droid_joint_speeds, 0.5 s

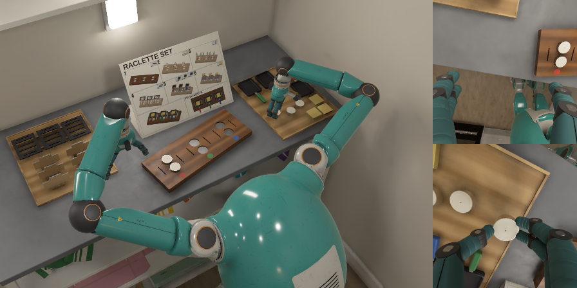R joints 126 111 -87 116 107 -91 -79, 416 -408 61, 1 0 -100, -37 93 -1, 30, tips 0 -24 145, 12 23 146, -12 23 146. L joints 156 86 -93 104 -57 105 -37, 437 256 216, 0 0 -100, 0 -100 0, 126, tips 0 75 145, 12 -74 147, -12 -74 147. Torso joints 348. Base. Camera -447 658 1431, 48 -43 -76, -62 -78 4

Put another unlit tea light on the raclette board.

[0.12, -0.58, 0.08, 0.03, 0.10, 0.00, 0.69, 0.88, 0.000, 0.000, 0.000, 0.000, 0.000, 0.000, 0.000, 0.000, 0.000, 0.00, 0.00, 0.00, 0.01, 0.00, 0.00, 0.00, 0.00, 0.000, 0.000, 0.000, 0.000, 0.000, 0.000, 0.000, 0.000, 0.000, 0.002, 0.000, 0.000, 0.000]
